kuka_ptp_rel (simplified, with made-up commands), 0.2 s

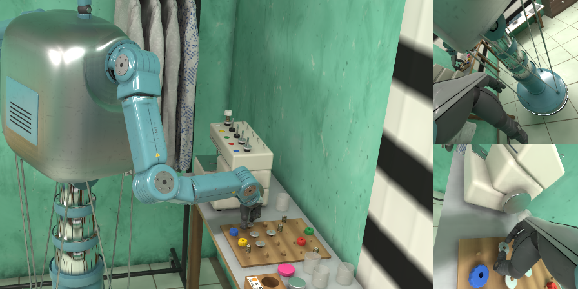R joints -13 30 12 96 51 -51 -33, 360 -398 776, 0 0 -100, 95 31 0, 12, tips 18 27 107, 18 65 108, 7 44 69. L joints -32 76 -25 132 64 -38 -59, 127 261 828, -1 9 -100, 8 99 9, 96, tips 15 12 123, 21 -106 124, 4 -106 125. Torso joints 381. Base. Camera -889 -1500 1752, 64 65 -40, 73 -68 6

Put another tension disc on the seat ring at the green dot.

R: PTP_REL {A1 -0.07, A2 1.66, A3 1.27, A4 3.85, A5 -0.16, A6 -3.38, A7 3.27}
R: GRIP(8.3)
R: SET_middle({middle_x 0.0, middle_y 0.0, middle_z -1.8})
L: PTP_REL {A1 0.08, A2 -0.05, A3 -0.01, A4 -0.03, A5 0.05, A6 -0.08, A7 -0.04}
